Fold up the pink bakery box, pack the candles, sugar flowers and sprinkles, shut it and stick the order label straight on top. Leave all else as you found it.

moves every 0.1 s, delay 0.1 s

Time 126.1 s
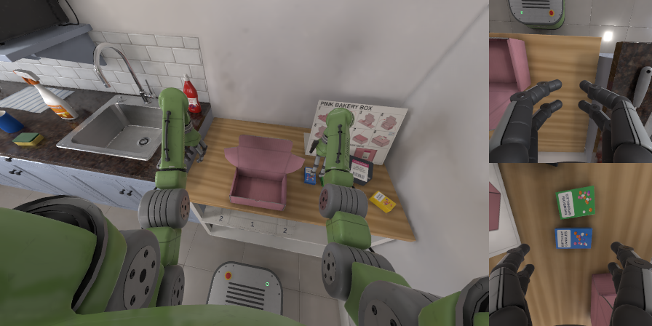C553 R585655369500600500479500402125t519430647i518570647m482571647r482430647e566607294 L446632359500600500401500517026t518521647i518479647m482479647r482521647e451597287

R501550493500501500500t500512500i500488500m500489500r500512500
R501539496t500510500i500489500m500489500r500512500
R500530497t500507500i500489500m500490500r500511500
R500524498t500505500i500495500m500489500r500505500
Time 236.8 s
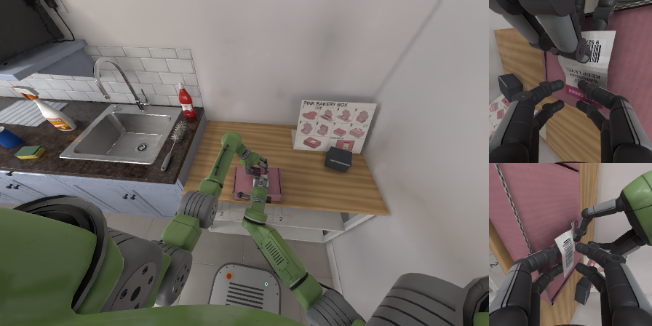C553 R519671349518550585508413549017t518482647i518515647m482516647r482483646e551630232 L522674369557582498418557502019t519518646i518482646m482482646r482517646e465617296

hold
Lt500505502r500505502
Lt500506503r500507503
Lt500507503r500508503
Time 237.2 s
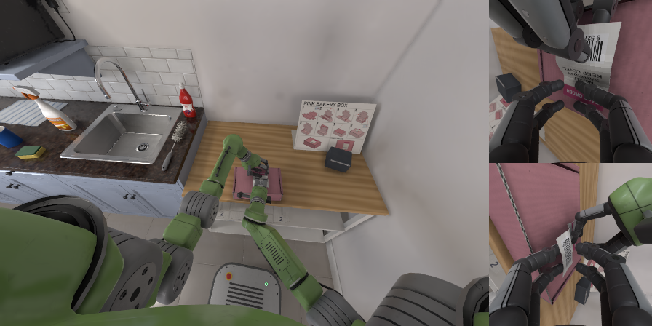C553 R519671349518549585508413549017t518482647i518515647m482516647r482482646e552630233 L523675370558582499418558502015t519513645i518482646m482482646r482513645e466618296

Lt500508503r500509503
Rt500496500i500511500m500510500r500496500 Lt500509503r500509503
Rt500493500i500513501m500513501r500493500 Lt500510504r500510504
Rt500490500i500513501m500513501r500490500 Lr500511504
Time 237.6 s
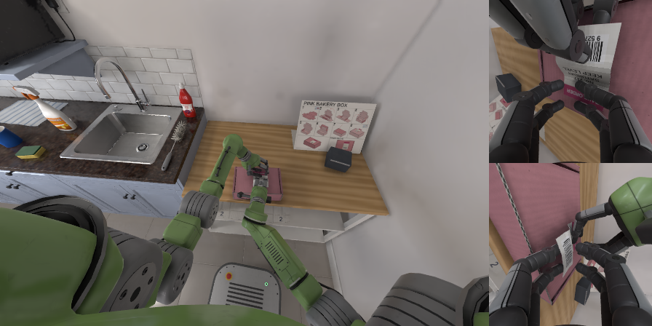C553 R519671349518550585508413549023t518481647i518520647m482520647r482481646e551630233 L523675370557582499418557502016t519514645i518482646m482482646r482514645e466618296

Rt500492499i500514500m500514500r500491499 Lt499511504r500511504
Rt500496499i500514499m500513499r500495499 Lr500512503
Rt500503500i500512499m500511499r500499500 Lt499511503r500512503
Rt500510500r500503502 Lt500512503r500512503
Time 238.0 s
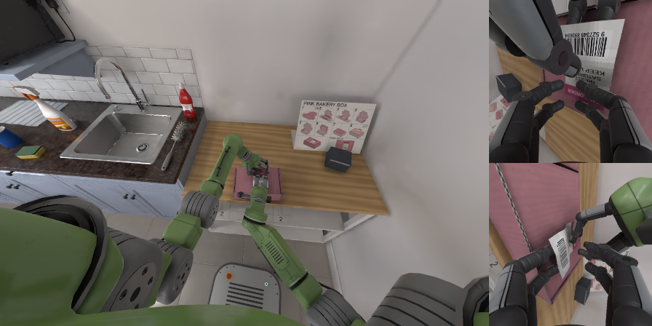C553 R519671349518549585508413549048t518472646i518536647m482536647r482475645e551630233 L523675370558582499418558502017t518516646i518482646m482482646r482515646e466618297

Rt500512501i500503500r500507503 Lr500513503
Rm500502500r500508502 Lt500512503
Rr500509501 Lt500512503r500513503
Rr500506499 Lt500512503
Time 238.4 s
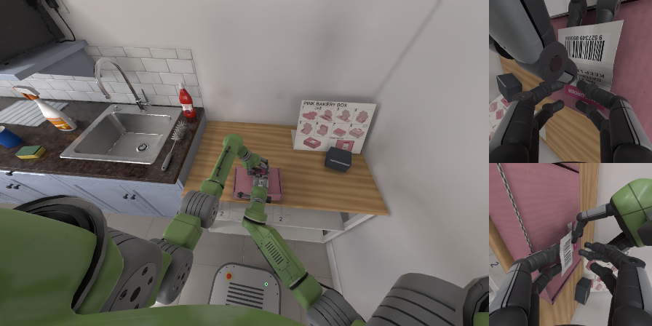C553 R519671349518550585508413549041t518484647i518541647m482540647r482482648e551630233 L523675370558582499418558502018t518516646i518482646m482482646r482516646e466618297

Lt500513503r500513503
hold
Lr500514503
hold
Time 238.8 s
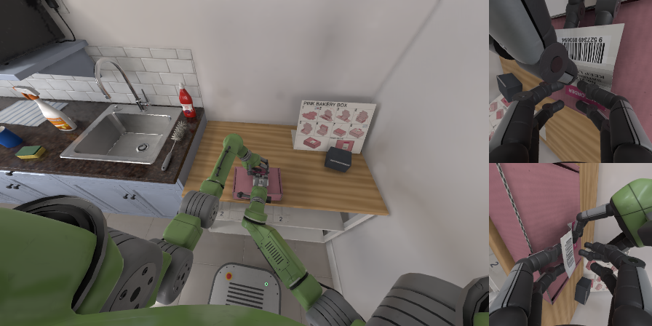C553 R519671349518549585508413549040t518485647i518541647m482541647r482486647e551630233 L523675370558582499418558502019t518517646i518482646m482482646r482517646e466618297

R500501501 Lt500513503
hold
Lr500514503
R500500501
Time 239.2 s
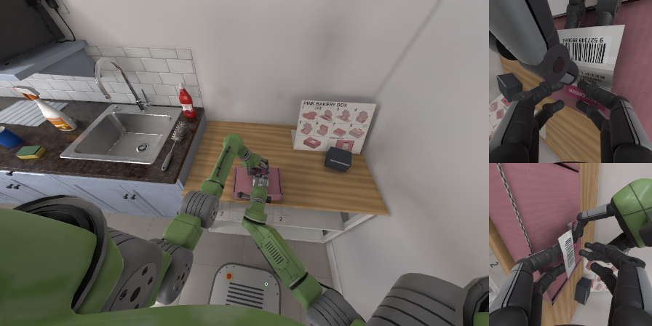C553 R519671349518549585508413549040t518485647i518541647m482541647r482486647e551630233 L523674370558582500418558502019t518518646i518482646m482482646r482517646e466618297

hold
hold
R500501498 Lt500513503
R500502495 Lt500513503r500514503
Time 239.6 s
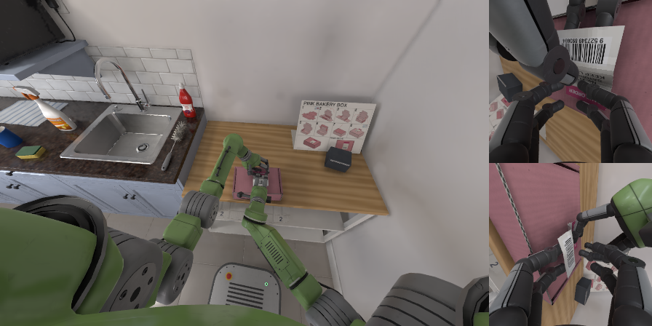C553 R519671349518549585508413549040t518485647i518541647m482541647r482486647e551630233 L523674370558582500418558502019t518518646i518482646m482482646r482518646e466618297

R500503493 Lt500513503
R500503493 Lt500513503
R500502495r500492500 Lt500512504
hold
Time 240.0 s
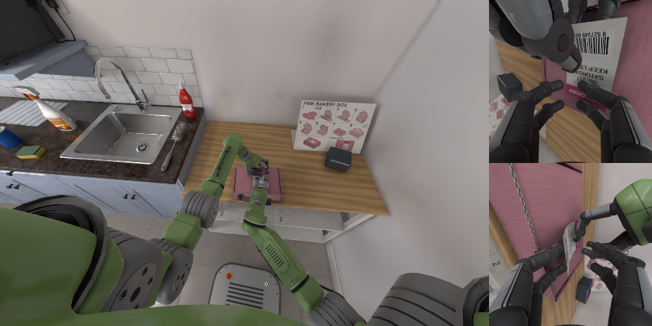C553 R519672346518549585508413549041t518485647i518541647m482541647r482486647e553630232 L523674370558582500418558502020t518518646i518482646m482482646r482518646e465618297

Lr500514503
Rr500497500
R500500500
R500500497
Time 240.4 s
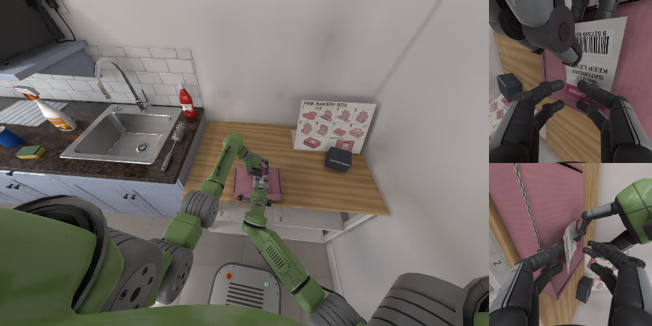C553 R519672346518549585508413549040t518485647i518541647m482541647r482479647e553630232 L523674370558582499418558502019t518517647i518482646m482482646r482518646e466617297

R500500494 Lt500512503
R500500492
R500500493
R499500496
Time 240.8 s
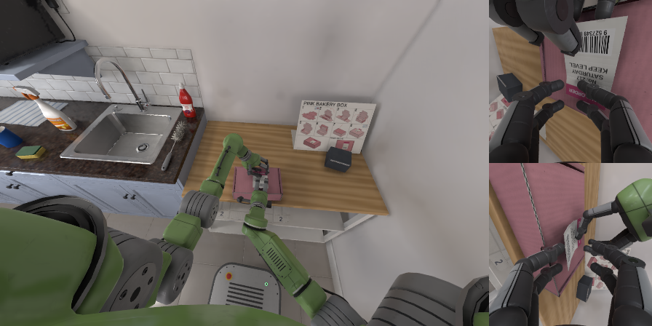C553 R519672344518550585508413549040t518485647i518541647m482541647r482479647e554630230 L523674370558582499418558502019t518517647i518482646m482482646r482518646e466617297

hold
R500500500 Lt500511503
hold
R500500498t500495500i500497500m500497500r500501500
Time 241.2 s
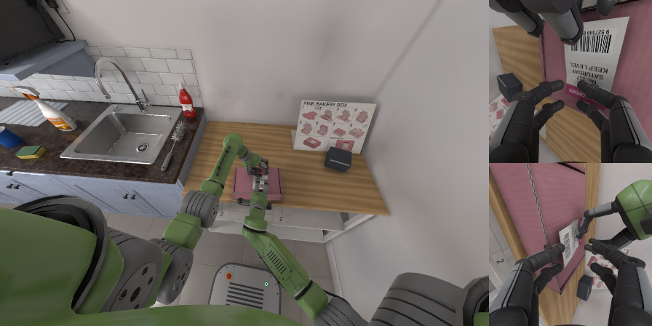C553 R519672343518549585508413549040t518485647i518541647m482541647r482479647e554630229 L523674370558582499418558502019t518517647i518482646m482482646r482518646e466617297

R500503481i500492500m500492500
R500508466502499500500i500488500m500488500 Lt500511502
R502521472508494500500i500488500m500488500r500501500
R505532488513490500500i500488500m500488500
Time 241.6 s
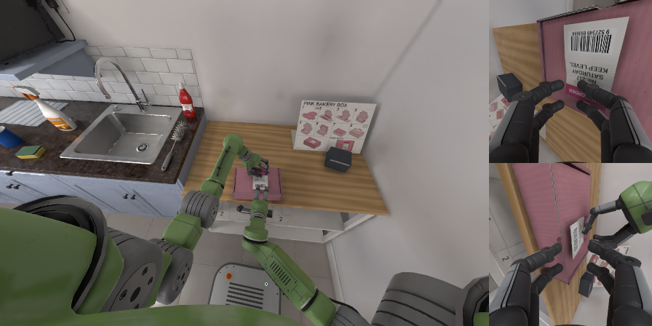C553 R519676333515545588507411545035t518480647i518531647m482531647r482480646e561630224 L523674370558582500418558502019t518518646i518482646m482482646r482518646e466617297

R505536499513489500500t500501500i500498500m500498500r500502500 L498507497r500514504
R503532503511491500500t500509497i500489497m500490497r500513496 L498506497t500510503r500514504
R501522506507494500500t500500499i500497500m500498500r500499500 L498504497
R500512507t500498500i500495500m500496500r500497501 L498503495t500499500i500504499m500504499r500498500
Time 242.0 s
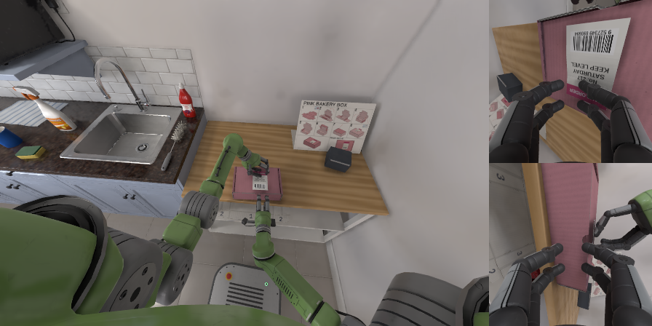C553 R520688334504531595502405531021t518485645i518521645m482522645r482486645e562635220 L523674370558582500418558502022t518520647i518482646m482482646r482520648e465617296

R499504506t500497501i500500501m500500501r500496502 L497503487t500492498i500510497m500511497r500488496
R499501505t500498501i500498501m500497501r500497501 L497504479t500489496i500514495m500514495r500483493
R500499504i500499500 L498501475t500493498i500508497m500508497r500490496
R500499504i500499500 L499500474t500505502i500492503m500491503r500508502
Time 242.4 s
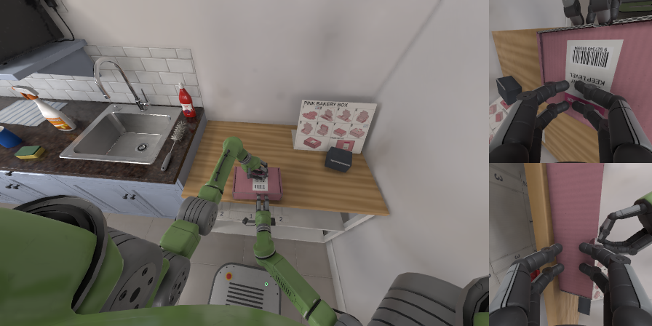C553 R520689336503531595502405531024t518480647i518520647m482521647r482481647e560636220 L522675362557582499418557502001t518511644i518494642m482493643r482507643e464620289

R500499504m500499500 L499500475
R500500504 L499500478
R500500503 L499500487
hold
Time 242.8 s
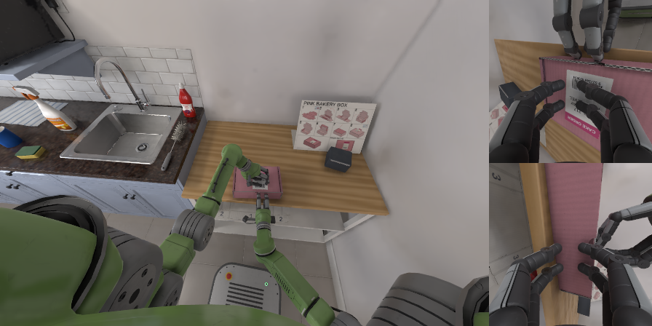C553 R520689338503531595502405531024t518480647i518520646m482519647r482480647e559637222 L522675354557582499418557502018t518517647i518483647m482483647r482517646e462622282

Rm500501500 L500501499i500499500
hold
Ri500501501 L500499499t500504500i500497500m500497500r500503501
L500492500t500511500i500492500m500492500r500510501
L500486502500500502500t500512500i500492500r500512501
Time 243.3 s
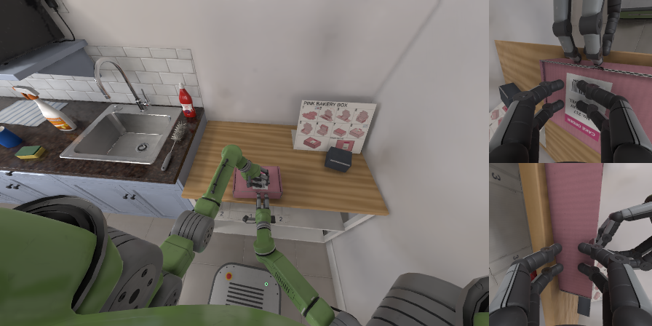C553 R520689338503531595502405531024t518480647i518520646m482520647r482480647e559637222 L522675354557582499418557502022t518519646i518481647m482481647r482518646e462622282

L499487507500500510500t500507500r500507500
L499494512500500518500t500501500r500502500
Ri500501500 L499499517501500523500t500498500
L499501518501500524500r500499500
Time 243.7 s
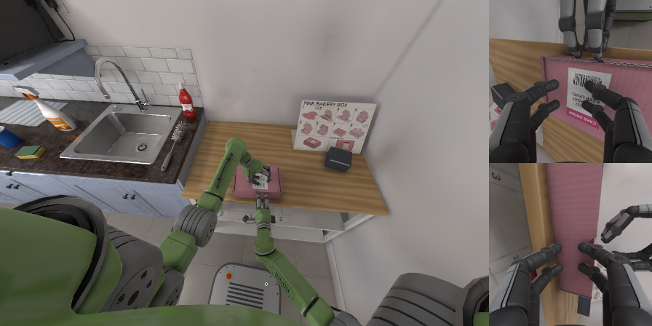C553 R521689338503531595502405531024t518480647i518520647m482520647r482480647e559637222 L522671358543590499410543502038t518528647i518474647m482475647r482527647e468616289

L499501518501500524500
L499501518501500524500
L499504514501500520500
L499507510501500514500
